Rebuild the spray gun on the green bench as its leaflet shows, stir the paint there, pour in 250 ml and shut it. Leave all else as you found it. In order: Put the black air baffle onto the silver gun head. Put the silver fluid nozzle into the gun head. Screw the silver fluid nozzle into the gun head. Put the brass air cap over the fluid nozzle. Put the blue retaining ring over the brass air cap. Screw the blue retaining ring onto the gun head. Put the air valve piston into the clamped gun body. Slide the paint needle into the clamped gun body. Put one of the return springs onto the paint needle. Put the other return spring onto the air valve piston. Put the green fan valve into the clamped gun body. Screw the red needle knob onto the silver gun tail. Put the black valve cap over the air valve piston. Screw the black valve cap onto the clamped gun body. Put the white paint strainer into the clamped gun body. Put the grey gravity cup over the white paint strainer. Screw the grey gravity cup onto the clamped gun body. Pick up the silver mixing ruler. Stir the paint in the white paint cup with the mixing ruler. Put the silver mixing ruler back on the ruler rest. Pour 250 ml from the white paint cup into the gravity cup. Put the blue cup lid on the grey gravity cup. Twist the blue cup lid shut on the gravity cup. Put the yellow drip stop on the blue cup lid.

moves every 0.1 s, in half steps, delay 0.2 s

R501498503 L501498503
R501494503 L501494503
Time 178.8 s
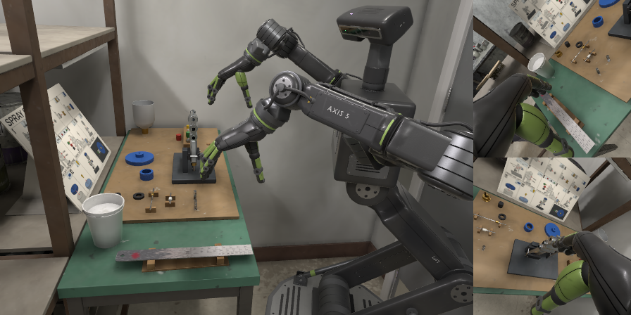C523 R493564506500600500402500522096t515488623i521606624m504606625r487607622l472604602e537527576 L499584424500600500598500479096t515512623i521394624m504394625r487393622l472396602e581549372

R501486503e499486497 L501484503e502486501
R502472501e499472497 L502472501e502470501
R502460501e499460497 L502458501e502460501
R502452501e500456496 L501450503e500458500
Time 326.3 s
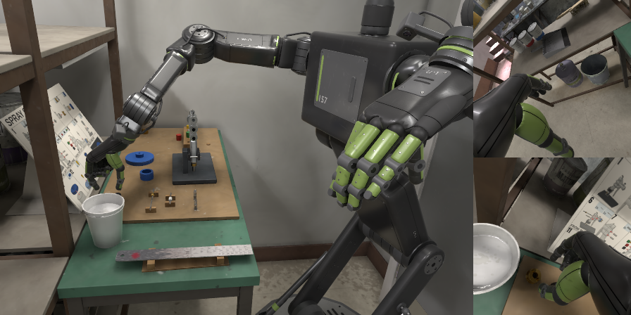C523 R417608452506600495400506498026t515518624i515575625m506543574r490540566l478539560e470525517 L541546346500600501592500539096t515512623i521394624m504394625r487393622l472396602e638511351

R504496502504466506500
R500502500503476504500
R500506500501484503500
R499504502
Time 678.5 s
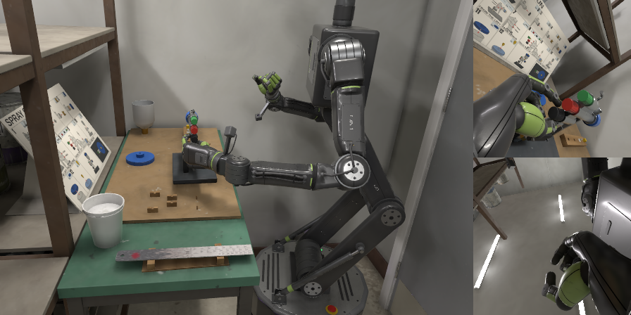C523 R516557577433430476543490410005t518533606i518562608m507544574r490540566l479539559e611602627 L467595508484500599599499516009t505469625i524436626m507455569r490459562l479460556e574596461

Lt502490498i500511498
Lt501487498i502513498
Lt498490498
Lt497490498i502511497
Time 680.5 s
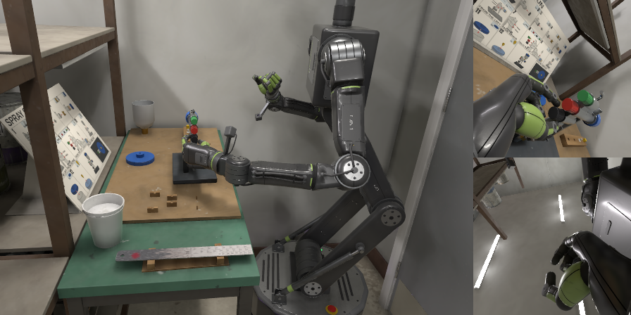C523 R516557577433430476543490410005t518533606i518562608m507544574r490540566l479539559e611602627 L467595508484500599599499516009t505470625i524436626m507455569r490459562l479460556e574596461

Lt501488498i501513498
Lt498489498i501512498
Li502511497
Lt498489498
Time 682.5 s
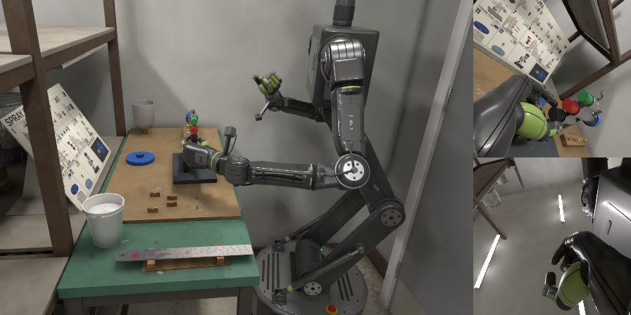C523 R516557577433430476543490410005t518533606i518562608m507544574r490540566l479539559e611602627 L467595508484500599599499516013t513473625i517434626m507455569r490459562l479460556e574597461

Lt501488498i502512498
Lt498490498i501511498
Lt497490498
Lt497489498i503511497
Lt496488497i504512496
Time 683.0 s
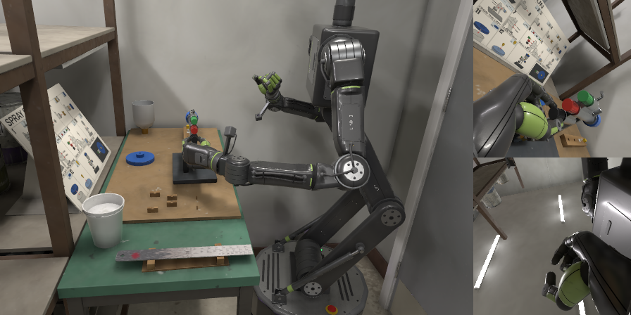C523 R516557577433430476543490410005t518533606i518562608m507544574r490540566l479539559e611602627 L467595508484500599599499516007t515469625i516438626m507455569r490459562l479460556e574597461

Li505512496
Lt497487498i504512497
Lt498486498i503513497
Lt499486498i501513497
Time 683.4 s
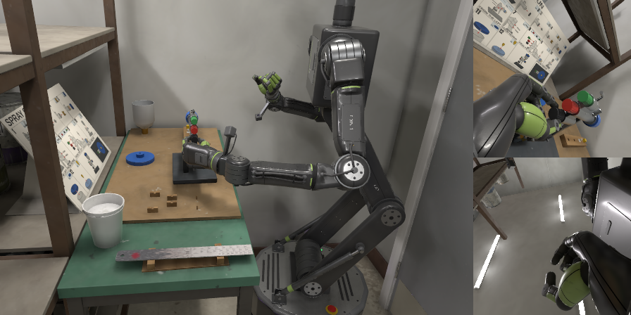C523 R516557577433430476543490410005t518533606i518562608m507544574r490540566l479539559e611602627 L467595508484500599599499516006t511468625i520439626m507455569r490459562l479460556e574596461

hold
Lt496499500i503501500
L498500504t494501500i504498500
Lt496502500i503497500
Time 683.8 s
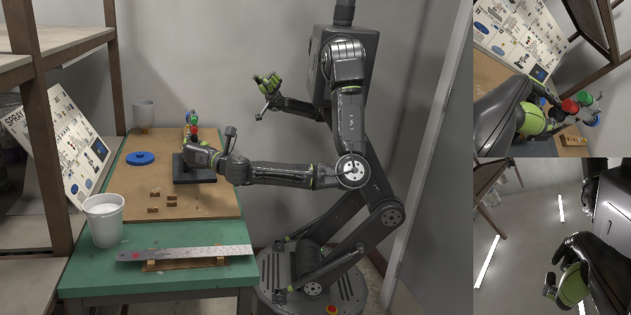C523 R516557577433430476543490410005t518533606i518562608m507544574r490540566l479539559e611602627 L467595508484500599599500516001t505465625i526443626m507455569r490459562l479460556e574596461

Lt502505499i497495499
Lt510507500i491493500
Lt514507500i487494500
Lt512504500i490497500
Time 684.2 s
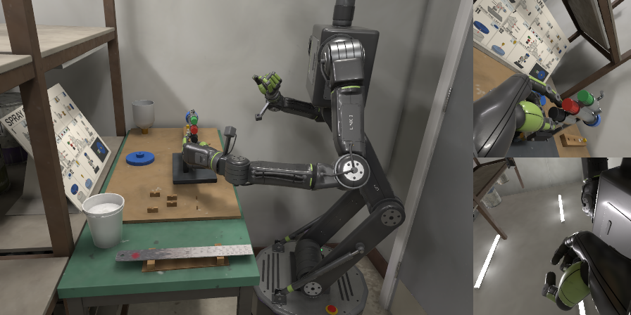C523 R516557577433430476543490410005t518533606i518562608m507544574r490540566l479539559e611602627 L467595508484500599599499516004t501466625i529440626m507455569r490459562l479460556e574596461

Lt507498499i495503499
Lt503491498i500509498
Lt501488498i501513498
Lt498489498
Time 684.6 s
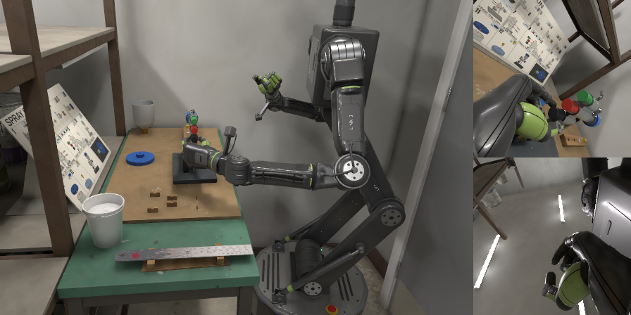C523 R516557577433430476543490410005t518533606i518562608m507544574r490540566l479539559e611602627 L467595508484500599599499516012t515472625i516435626m507455569r490459562l479460556e574596461

hold
Lt497489497i502511496
Lt497489497i504511496
Lt496488497i505512496
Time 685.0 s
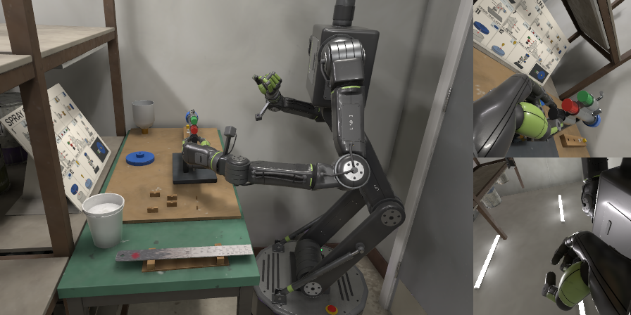C523 R516557577433430476543490410005t518533606i518562608m507544574r490540566l479539559e611602627 L467595508484500599599499516007t515469625i515438626m507455569r490459562l479460556e574596461

Lt496487498i505512497
Lt497486498i503513497
Lt499486498i502513497
Lt500486498i500513497
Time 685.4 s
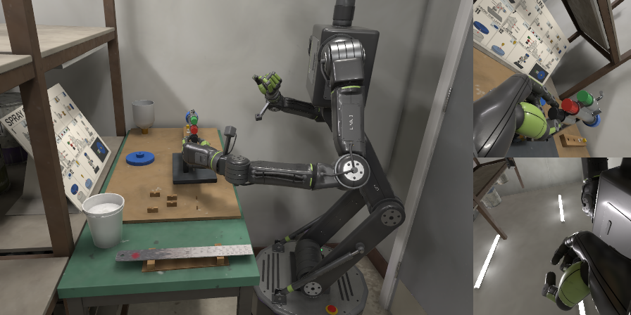C523 R516557577433430476543490410005t518533606i518562608m507544574r490540566l479539559e611602627 L467595508484500599599499516006t511468625i520439626m507455569r490459562l479460556e574596461

Lt496498500i502503500
Lt495501499i504499499
Lt496502499i504498499
Lt500504499i500496499
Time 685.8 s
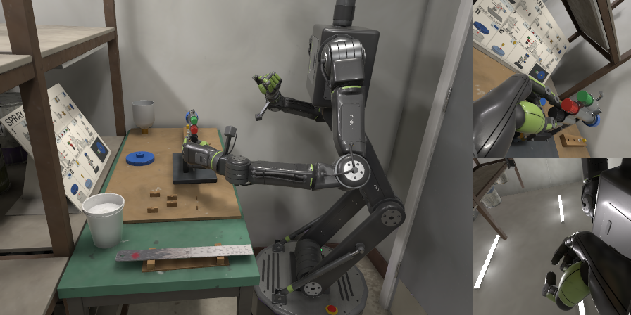C523 R516557577433430476543490410005t518533606i518562608m507544574r490540566l479539559e611602627 L467595508484500599599499516000t503464625i526442627m507455569r490459562l479460556e574596461

Lt507507500i494493500
Lt513507500i488493500
Lt514506500i488495500
Lt509500500i492501500
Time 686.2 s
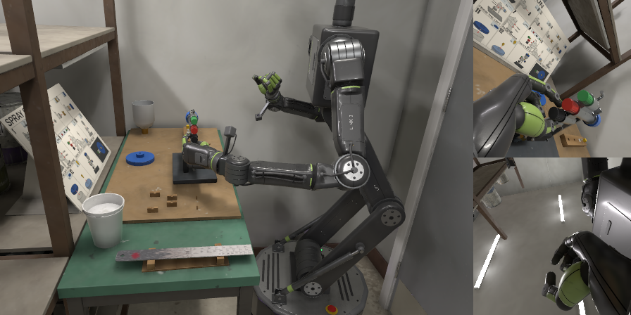C523 R516557577433430476543490410005t518533606i518562608m507544574r490540566l479539559e611602627 L467595508484500599599499516005t501467624i528439626m507455569r490459562l479460556e574596461

Lt504493499i498507499
Lt501488498i501512498
Lt498489498i502512498
hold
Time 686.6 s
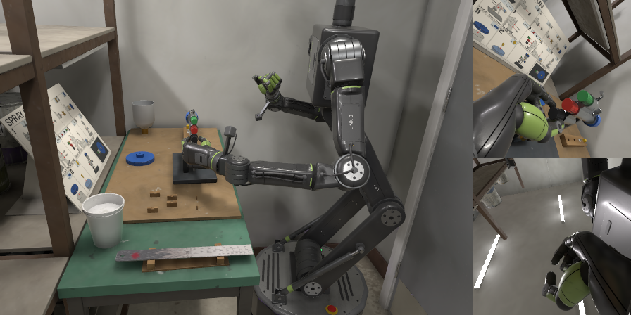C523 R516557577433430476543490410005t518533606i518562608m507544574r490540566l479539559e611602627 L467595508484500599599499516012t516472624i515435626m507455569r490459562l479460556e574596461

Lt497490498i502511497
Lt497489498i503511497
Lt497488497i504512496
Lt496487497i504512496
